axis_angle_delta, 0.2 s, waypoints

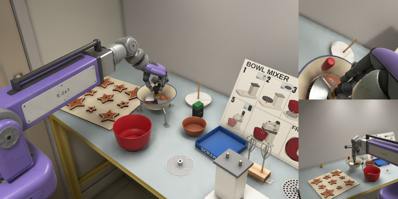R 676 40 990, -1 0 -100, 91 -41 -1, 18, tips 15 30 121, 24 63 123, 6 63 123, -8 29 66, -17 31 57. Base. Camera -107 -759 1683, 57 61 -56, 71 -71 -5

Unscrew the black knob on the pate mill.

position: 0.0 0.0 -0.1; rotation: 0.02 0.00 1.00 28.0; gripper: 0.4; thumb: 0.1 1.9 -0.7; index: -0.2 -1.1 -0.3; middle: 0.0 -1.1 -0.4; ring: 0.0 0.0 -0.3; little: 0.1 0.0 0.1
base: 0.0 0.0 0.0
